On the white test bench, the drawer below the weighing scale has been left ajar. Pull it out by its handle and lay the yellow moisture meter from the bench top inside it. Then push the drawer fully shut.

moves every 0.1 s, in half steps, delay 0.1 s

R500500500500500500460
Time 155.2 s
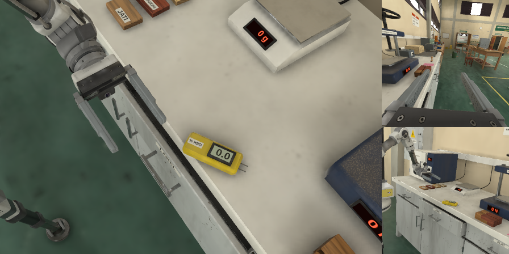C563 R488637315558507419419502442080e420559337

R498506499504498501460
R497514500508496503462
R494526498516494505500
R492540497524492508500
R491550496530490510500
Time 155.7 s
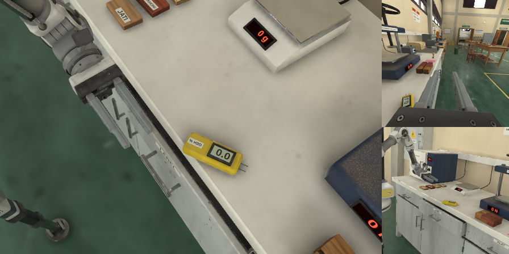C563 R487642315561517423421505439034e419557334

R490556497534488511500
R487558497536488512500
R487558497536486512500
R487558497537486511500
R488558499537488511500
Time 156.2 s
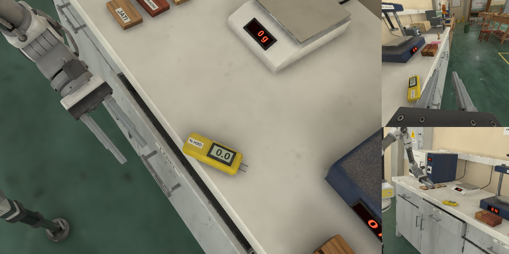C563 R484657314566545440427517433034e419550326

R487556500536488512500
R487556500537486514500
R486554499537486514500
R486554499536488512500
R486554502536488512500
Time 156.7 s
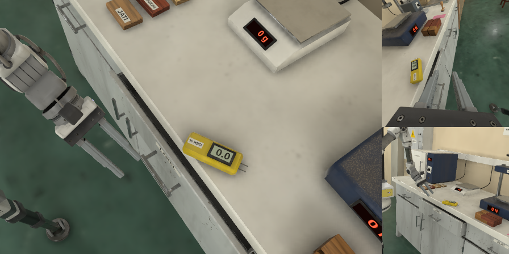C563 R481671314565567465432531434034e421547317

R486554502536486512500
R486554502536486512500
R485554503536486512500
R486552505536486512500
R488550506536486512500
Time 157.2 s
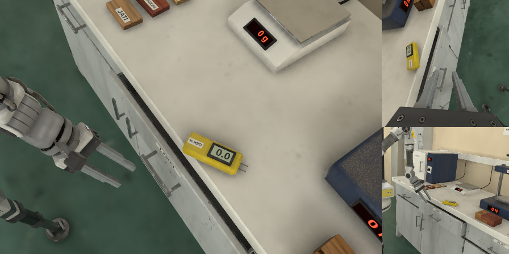C563 R477686314558581499436545438034e431550302

R491544508534488511500e553540387
R493538510531490509500e549548374
R494534508527490508500e542564346
R496534509527488508500e530590309
R500534510528488506500e512618290
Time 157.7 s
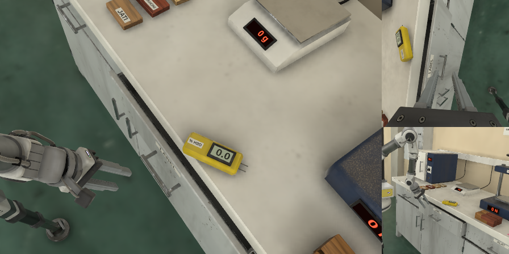C563 R474695317551583522436553445034e442564267

R503534512530490507500e490634302
R505532516530490507500e475630335
R506528515528490506500e468614377
R506524515524490505500e472590418
R506518512518492506500e479564451
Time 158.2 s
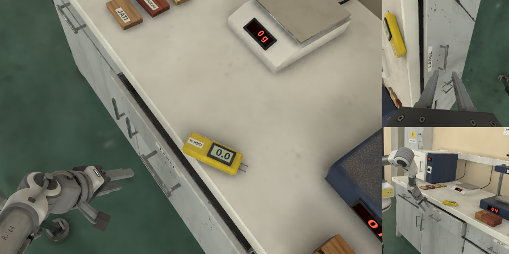C563 R475703320543578545437561453034e438593231

R504512511512496504500e487540470
R502508504507498500500e490528480
Re494514491
hold
hold
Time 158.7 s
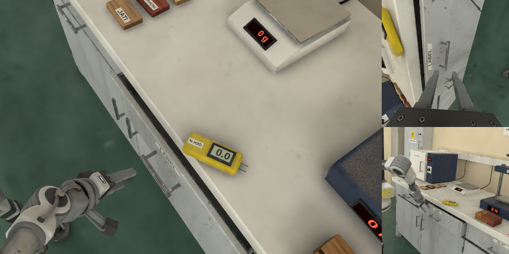C563 R476705321541576551437563455034e436599227

hold
R510514507e506520499
R520530513e510544500
R531546519e512570501
R537556521e512584507
R542562524e512590511
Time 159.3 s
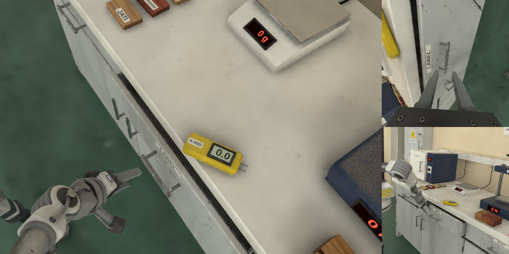C563 R482713325540576551437563455034e438612227

R542564527e509590514
R539562528e507584518
R535558527e507574523
R526546525e509552524
R520536523500500500500e511536526
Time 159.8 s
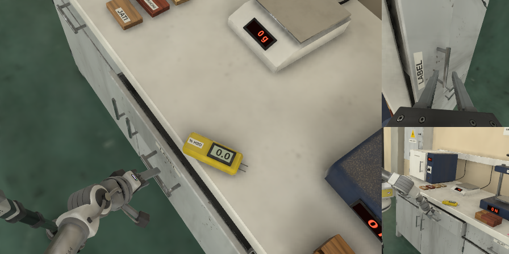C563 R491728332540576551437563455034e441631233

R515524517
R510518510500500500466
R505508504
R500504503
hold
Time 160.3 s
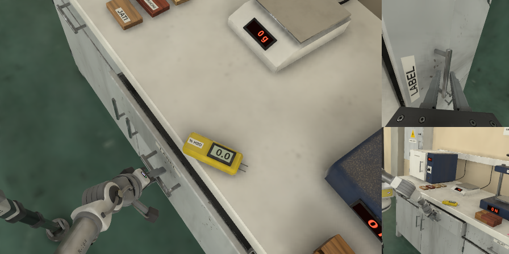C563 R493732334540576551437563455011e442635236

R497500500
R486500492
R469500479499500502500
R444500462498500503500
R429500451496500505500
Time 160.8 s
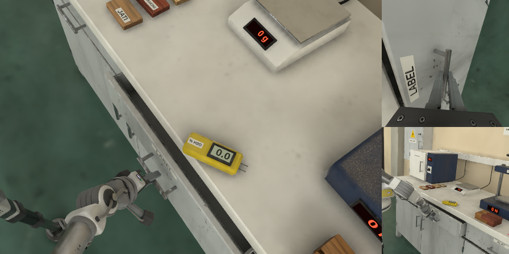C563 R488732330540576550437563455011e438636231

R421500445
R423500446495500506500e444500442
R424500447e443498446
R429500451497500508500e448492456
R440500460e454492462
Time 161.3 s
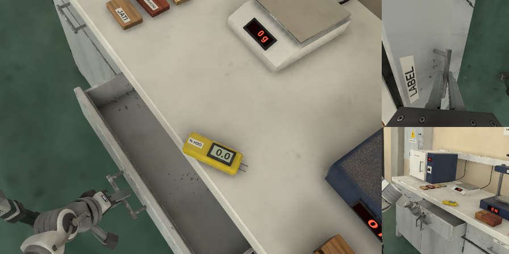C563 R469732317538579549435560454012e423637216

R453500466496500505500e456500469
R467500477e469500479
R478500486498500503523e486496489
Re498494496
R497500498
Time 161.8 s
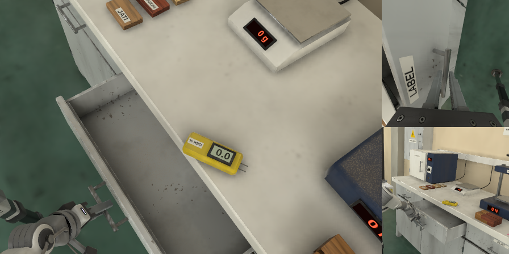C563 R461732312536580548434558453032e415638211

hold
hold
hold
R491480488e487484487
R484456478e467474475
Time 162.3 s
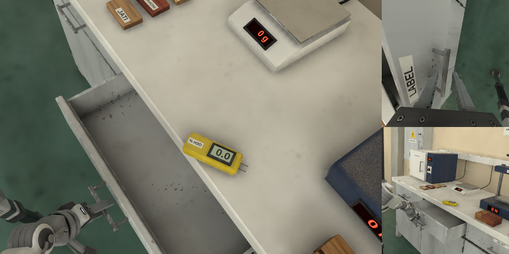C563 R460730310536580547433558453035e415636211

R483428472494498495500e463456469
R493408477486494489500
R508398486479492481500
R525398497473494477540
R541406509470494477540
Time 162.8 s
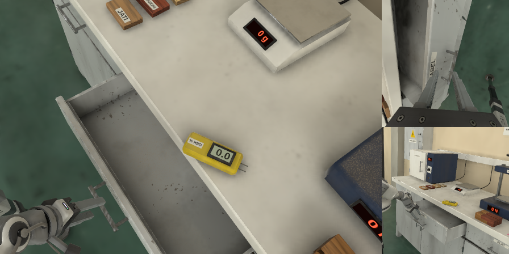C563 R462706306545582536444557440046e413621207

R552414517469494479540
R563422523467496480527
R571428529466496482500
R576438535465498486500
R582444540463498489500e586430608
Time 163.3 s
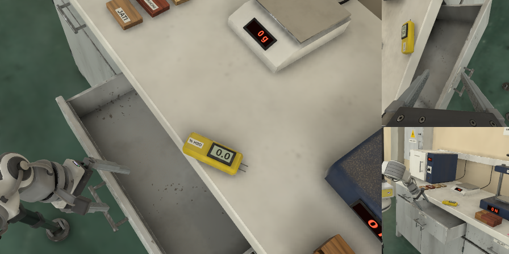C563 R477689312556581516454547424080e435601225

R584452544462498494500e575438615
R583460546461498498500e565448620
R584468549462496501500e555460620
R582474550463496502500e545474615
R579482548466496502500e539490610
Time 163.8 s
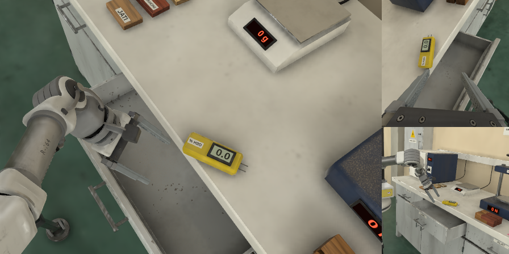C563 R500679326557581488457517411080e451589255

R573490543469496501500e532504600
R562498535474496501500
R549500528481496498500
R534500518488496496500
R523500513492498497500
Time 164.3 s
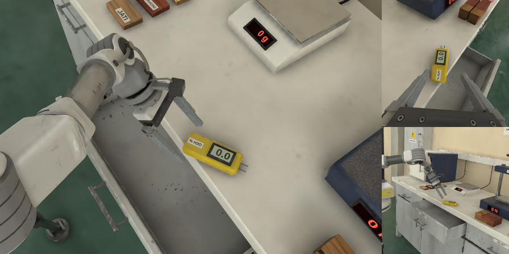C563 R513678333558577475460500408080e456591274

hold
hold
R500500500
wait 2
R510512500
R521526499500502500500
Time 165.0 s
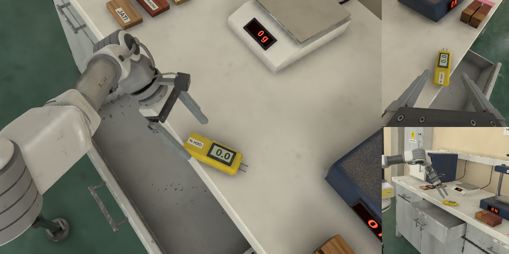C563 R515679334559577475460500408080e456592276

R532542497500504500500e510538513
R538546494500506500500e510542513
R533544493e508538509
R527536491e507532508
R519526492
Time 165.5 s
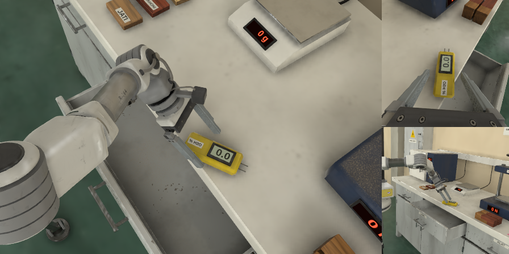C563 R523689332558577472457499410080e459601279

R512518494501500498460
R507508498501500498460
R504504498500500500460
R501500498500500500460
R500500500500500500460
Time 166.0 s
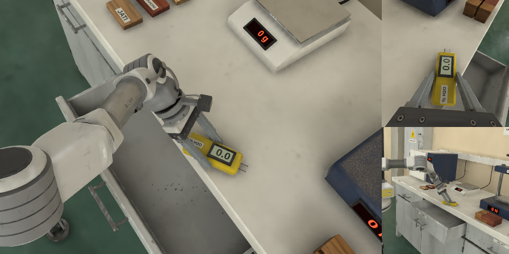C563 R525692331558577473457500410052e459602279

R500500500500500500490
R500498500500500500490
R498484499500500500490
R497468498
R490456493
R483454489e491466478
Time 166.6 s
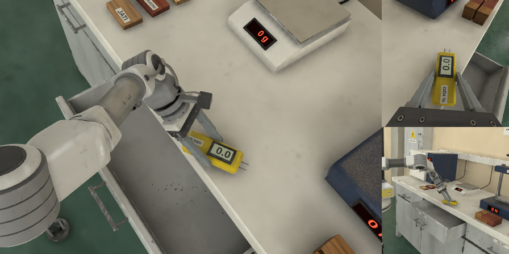C563 R523685330558577473457500409051e458598278

R481460488e493474480
R483472489
R490486493
hold
hold
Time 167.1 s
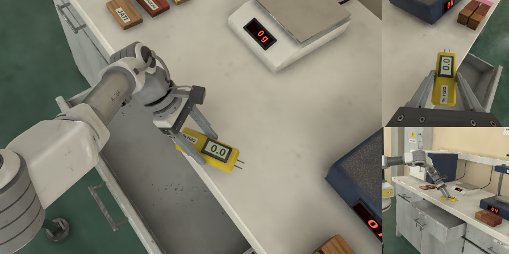C563 R520680329558577473457500410051e457594274

hold
R478502486500508500500
R456506472500518500500
R436522456500526500500e498504486
R429542451500532500500e503520490
R436568456500534500500e510546500
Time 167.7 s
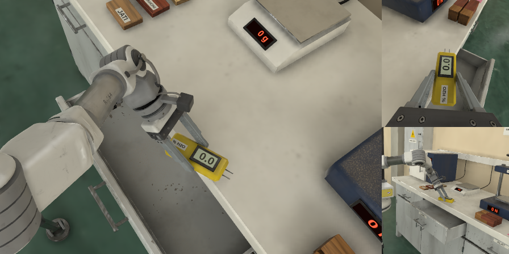C563 R509685321553577464443501418051e457595271

R453588466497532500500e513560513
R472606481499526502500e515578524
R486610492500520500500e513582530
R495608496500516500500e510578530
R497604498500512500500e503578530
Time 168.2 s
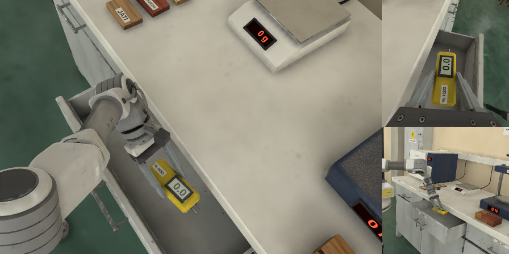C563 R502711316543577453426500432051e460613277

R497596500e501572528
R499584502501502498500e497560523
R499572502e497552520
R501556498e494540511
R500540500
